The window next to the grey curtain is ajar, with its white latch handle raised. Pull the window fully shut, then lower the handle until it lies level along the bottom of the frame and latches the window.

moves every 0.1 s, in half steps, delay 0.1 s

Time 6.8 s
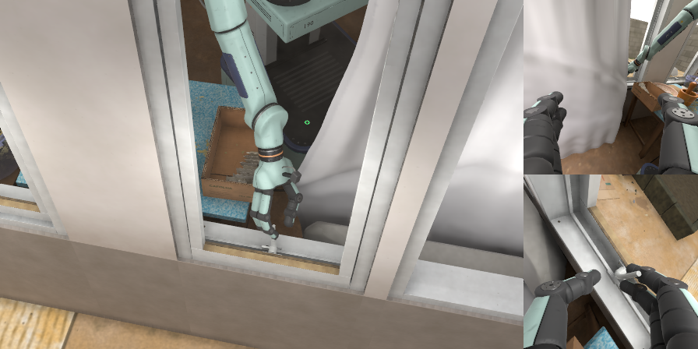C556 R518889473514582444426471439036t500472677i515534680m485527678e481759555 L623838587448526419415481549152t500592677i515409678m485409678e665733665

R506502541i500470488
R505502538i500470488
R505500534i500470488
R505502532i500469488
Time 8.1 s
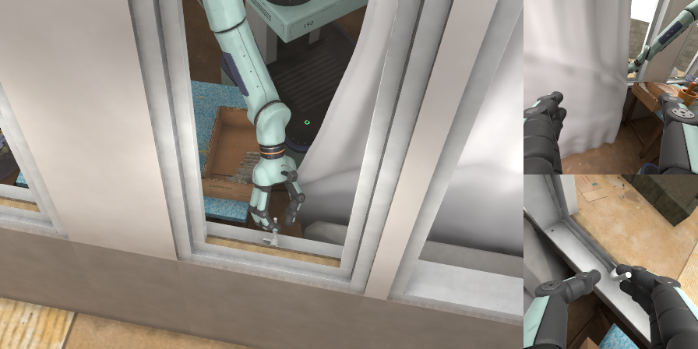C556 R518888473510581443413479455027t500472677i515515674m485527678e480759556 L623838587448526419415481548152t500592677i515409678m485409678e665733665

R487496506500538483500i500484491
R486494510500538483500i500489494e481504506
R481490510502538484500i500494496e485500507
R481486506502538484500i500500498
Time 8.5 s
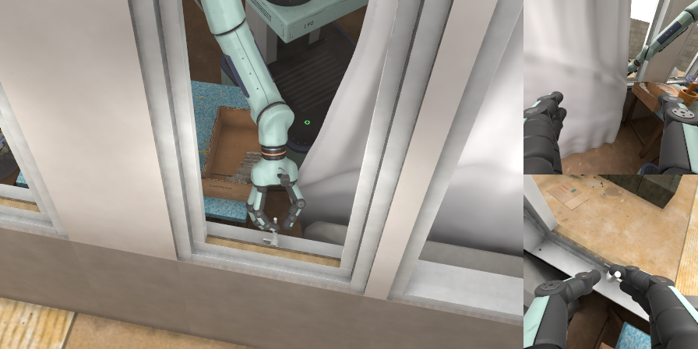C556 R516888472504581442403490479022t500472677i515506671m485527678e479761555 L624838587448527419415481548152t500592677i515409678m485409678e666733665

R476482502500538483500i500504500
R469484503499538485500i500508502
R460492509501536485500i500515506
R450502514500532487500i500516507
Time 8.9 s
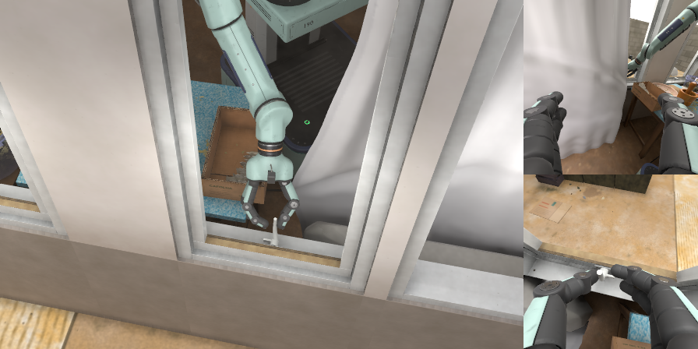C556 R510885473498582442400502506030t500467678i515511672m485527678e477759557 L623838587448526419415481549152t500592677i515409678m485409678e665733665

R439512514500526489500t500509498i500513505
R433524514500518496500t500516496
R429536512t500521496
R434550510t500523495
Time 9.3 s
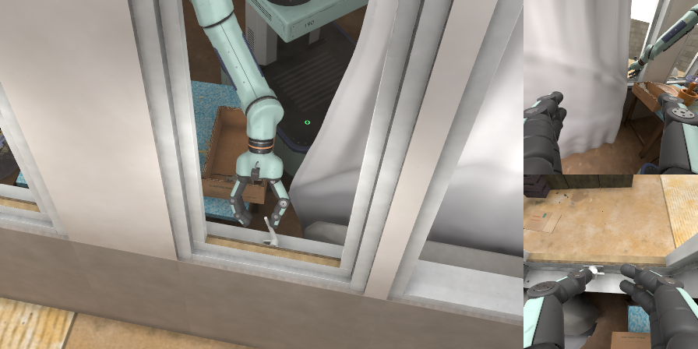C556 R503886476496581442402509520045t500459678i515525678m485527678e472760559 L624838588448526419415481548152t500592677i515409678m485409678e666733665

R445556510t500524495
R459556508t500524494
R467554507t500524494e476546491
R472554507t500525493
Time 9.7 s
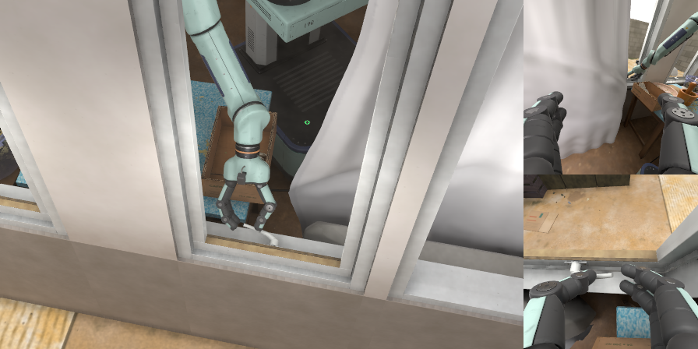C556 R496894477497581441403511520039t500465677i515526678m485527678e466766559 L624838587448526419415481549152t500592677i515409678m485409678e665734665

R478548501t500522494
R485536494
R491526495t500505500
R491522495t500499503
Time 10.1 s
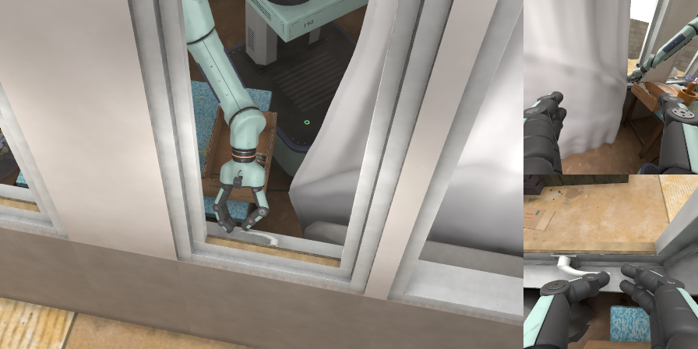C556 R494900478496581442403510520016t500488670i515526678m485527678e462771559 L623838587448526419415481549152t500592677i515409678m485409678e665733665

Rt500494504
Rt500490506
Rt500486507
R491518495t500484508
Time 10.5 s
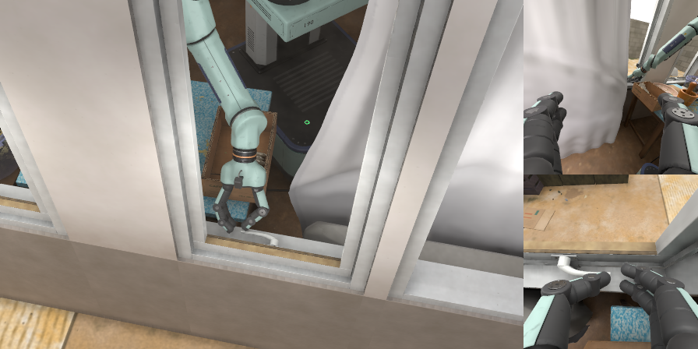C556 R494899478496581442402509520016t500488670i515526678m485527678e462772558 L624838588448526419415481548152t500592677i515409678m485409678e666733665

R492502499t500481508
R494478504t500479508
R499446519502498501500t500476506i500504500m500503500
R499420538501496503500t500486500i500508500m500507500
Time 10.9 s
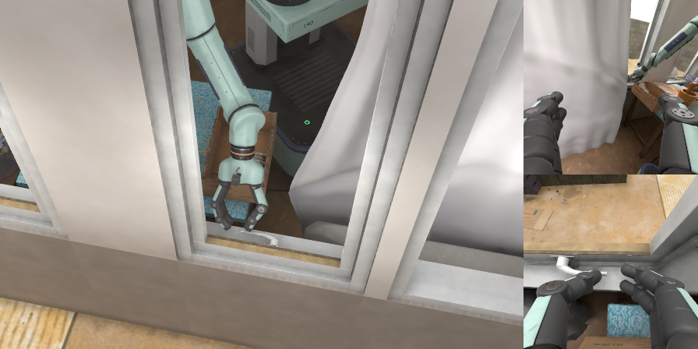C556 R493896479495582442403509521034t500470679i515526678m485527678e463769559 L623838587448526419415481548152t500592677i515409678m485409678e666734665

R490418560502492505500t500493498i500510500m500510500 L499498502
R488430572502490505500t500496497i500511500m500511500
R487438581503488503500t500494498i500512500m500512500
R488438583505486504500t500491499i500512500m500512500
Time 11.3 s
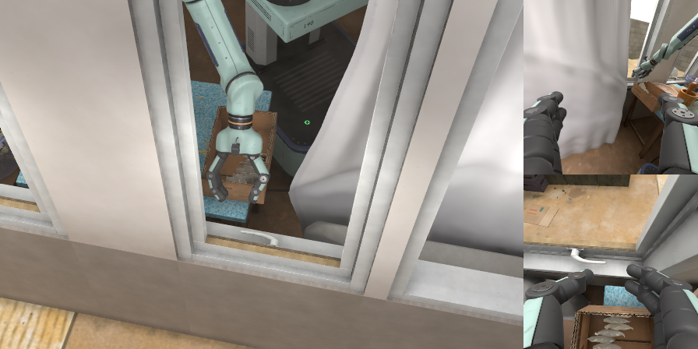C556 R491880492496582443401506515056t500459677i515537678m485537678e464751570 L623838587448526419415481548152t500592677i515409678m485409678e665733665

R486438584504484506500t500490500i500512500m500512500
R487440581504486506500t500489500i500512500m500512500
R491448571503488503500t500491500i500509500m500509500
R493458559503490503500
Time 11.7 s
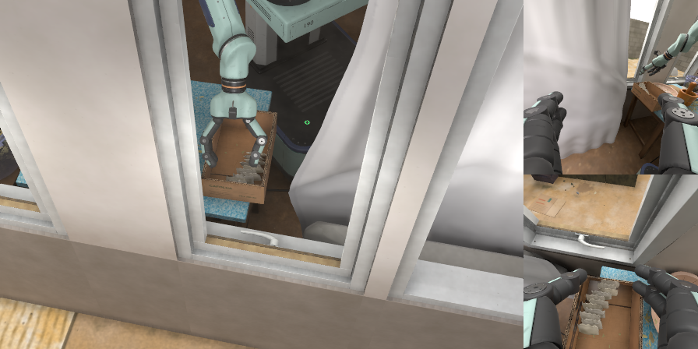C556 R489867509499583444400502505082t500447676i515552678m485552678e466734586 L623838587448526419415481549152t500592677i515409678m485409678e665733665

R493470547503492503500
R494478532502494501500
R496488518502496501500
hold
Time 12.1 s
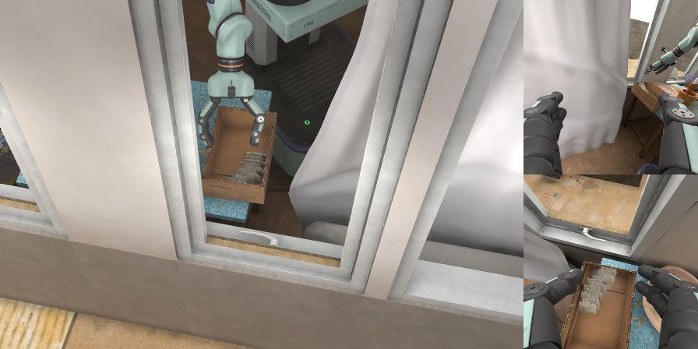C556 R487861518500584445400500500089t500443676i515555678m485555678e470726596 L623838587448526419415481548152t500592677i515409678m485409678e665733665

hold
hold
hold
hold
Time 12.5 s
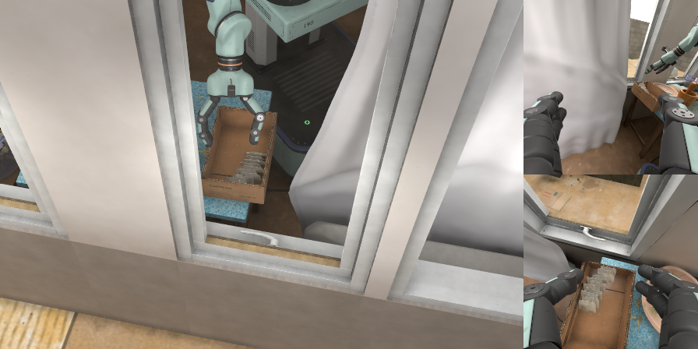C556 R487861518500584446400500499089t500443676i515555678m485555678e471725597 L623838587448526419415481548152t500592677i515409678m485409678e665733665

hold
hold
hold
hold
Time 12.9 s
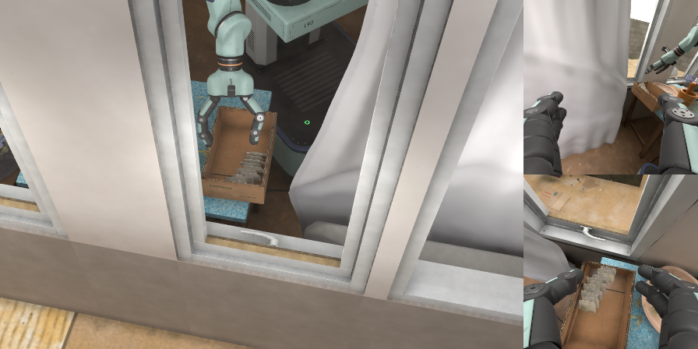C556 R487861518500584446400500499089t500443676i515555678m485555678e471725597 L623838587448526419415481548152t500592677i515409678m485409678e665733665

done
